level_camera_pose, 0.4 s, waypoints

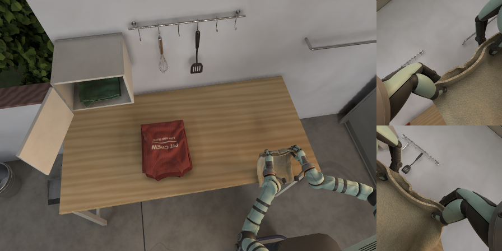R 577 1353 553, -32 66 68, -10 -74 67, 1, tips 14 33 104, 17 46 105, 5 46 104. L 441 1355 531, 9 66 74, 10 74 -67, 0, tips 14 -35 103, 18 -47 105, 4 -47 104. Base. Camera 2335, 0 89 46, 100 0 0
R644838388468566568490426567001t500500500i500500500m500500500 L610839383509566574510574433000t500500500i500500500m500500500 B500500500

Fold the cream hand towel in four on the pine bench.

R644845393468564570490424564000t504533480i498478488m499490495 L609846387509564576510576435000t504470482i498521488m500510495
